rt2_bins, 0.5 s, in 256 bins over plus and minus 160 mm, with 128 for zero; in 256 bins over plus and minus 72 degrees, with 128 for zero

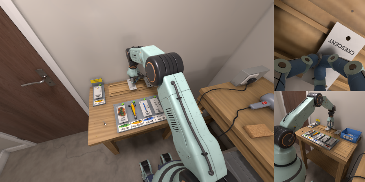R 624 51 33, 0 0 -100, 1 100 0, 1, tips 0 -10 146, 5 5 145, -7 5 145. Base. Head -16 50. Camera 49 189 621, 62 -18 -77, -28 -96 0

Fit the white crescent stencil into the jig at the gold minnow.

0 128 128 143 128 128 128 255 128 128 128 128 128 128 128 128 128 128 128 128 128 128
